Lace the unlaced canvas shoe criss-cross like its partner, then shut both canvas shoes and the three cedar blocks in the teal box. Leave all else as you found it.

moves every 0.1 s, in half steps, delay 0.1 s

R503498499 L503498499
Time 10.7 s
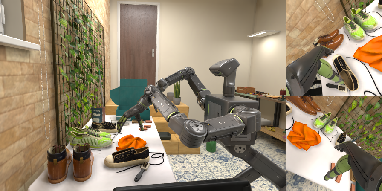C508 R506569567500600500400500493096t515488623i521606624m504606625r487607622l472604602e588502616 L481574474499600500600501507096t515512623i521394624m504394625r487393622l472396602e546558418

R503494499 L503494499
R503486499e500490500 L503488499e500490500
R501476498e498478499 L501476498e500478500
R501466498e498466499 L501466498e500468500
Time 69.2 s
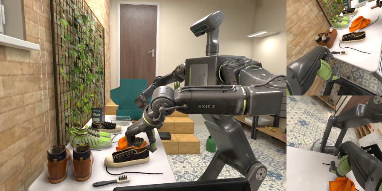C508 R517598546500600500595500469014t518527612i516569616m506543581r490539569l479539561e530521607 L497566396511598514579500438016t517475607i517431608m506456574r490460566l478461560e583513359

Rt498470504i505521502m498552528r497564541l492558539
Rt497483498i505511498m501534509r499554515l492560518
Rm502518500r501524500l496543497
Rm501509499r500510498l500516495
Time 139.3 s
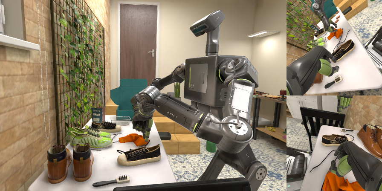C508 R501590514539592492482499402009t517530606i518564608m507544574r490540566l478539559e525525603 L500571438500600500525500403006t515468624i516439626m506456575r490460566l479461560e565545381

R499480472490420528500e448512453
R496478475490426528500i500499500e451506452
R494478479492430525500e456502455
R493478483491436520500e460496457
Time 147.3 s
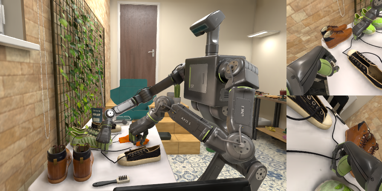C508 R442616491487599500502500400000t518535606i523549607m507545563r490543556l478541551e501541557 L491577441498596526600500508006t515468624i516439626m506456575r490460566l479461560e577562394

R502496501499500502500t500496500i496513501m499500506r500498508l501498505
Rt500496500i497513500m499500506
Ri498507500m500500504r500499505l500500502
Ri499502500r500500502l500500502
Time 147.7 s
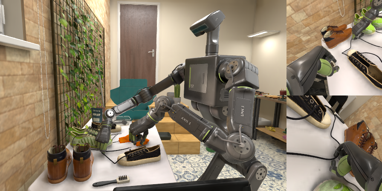C508 R442616491486599500502500400007t518531606i519563607m506544572r490541564l479539556e501541556 L491577441498596526600500508006t515468624i516439626m506456575r490460566l479461560e577562394

Rr500500502
R510480501m500500501r500500501l500500502
R523446506501498498500e494472542
R538434513502490488500
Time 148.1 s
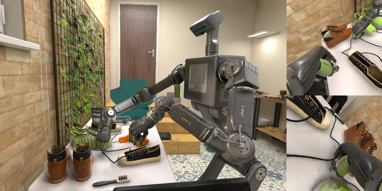C508 R443613491486599500502500400007t518531606i518563608m507543574r490540566l478539559e501540558 L491577441498596526600500508006t515468624i516439626m506456575r490460566l479461560e577562394

R555452519505478474500
R565474520506470464500
R569484521508468458500l501500500
R554490514505474466500
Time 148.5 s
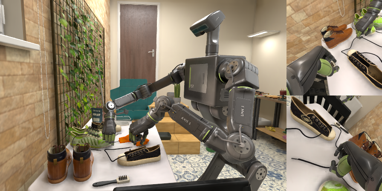C508 R455604495506600502519501402007t518531606i518563608m506543574r490540566l478539559e499535563 L491577441498596526600500508006t515468624i516439626m506456575r490460566l479461560e577562394

R530494506501486484500
hold
hold
hold
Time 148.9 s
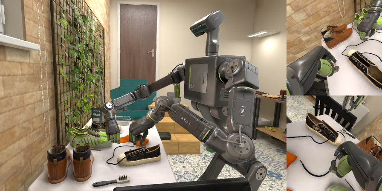C508 R461603496516599504528500404007t518531606i518563608m506543574r490540566l479539559e499535561 L491577441498596526600500508006t515468624i516439626m506456575r490460566l479461560e577562394

hold
hold
hold
hold
